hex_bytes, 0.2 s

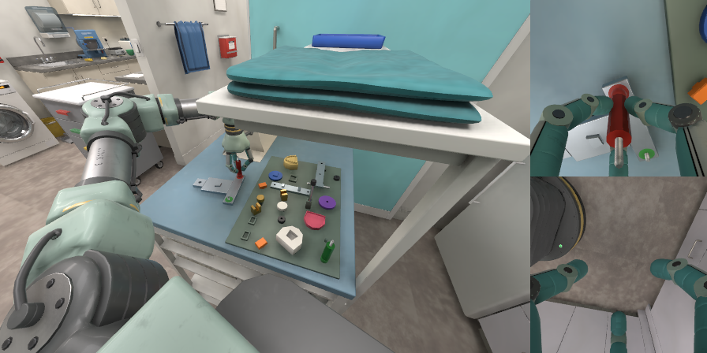R 482 420 -160, 0 100 0, 81 0 -59, 70, tips 0 -43 147, 38 22 147, -37 21 147. L -101 417 545, 0 100 0, 100 0 -7, 14, tips 0 15 145, 13 -8 146, -13 -8 146. Base. Head 34 40. Camera 476, 0 65 76, 100 0 0

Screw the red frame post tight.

8008008008008008008138008008008008008008008008008087F580D8027FFD00FF6800800800800800800800800800800800800800800
